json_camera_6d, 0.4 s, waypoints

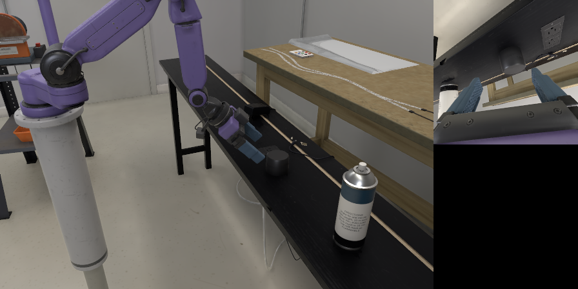R 109 5 996, 72 59 37, 3 -56 83, 94. Camera 582, -3 -87 -48
{"arm": {"position": [0.109, 0.005, 0.996], "rotation": [-0.689, 0.590, 0.420, 0.030, -0.556, 0.831], "gripper": 0.094}}

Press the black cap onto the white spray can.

{"arm": {"position": [0.104, 0.008, 1.014], "rotation": [-0.659, 0.682, 0.317, -0.077, -0.481, 0.873], "gripper": 0.094}}
